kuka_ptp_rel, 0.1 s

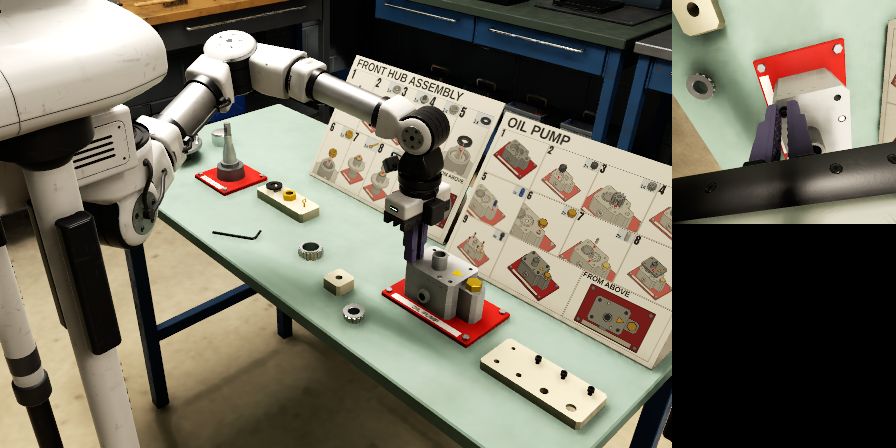R joints -26 108 94 110 74 80 -166, 651 -227 97, 0 -1 -100, 100 -9 0, 8. Torso joints 632. Base. Camera -131 -783 717, 62 59 -51, 69 -72 1

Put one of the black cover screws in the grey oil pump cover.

PTP_REL {A1 -0.04, A2 -0.84, A3 -0.59, A4 -0.06, A5 0.55, A6 0.82, A7 10.40}
GRIP(0.5)
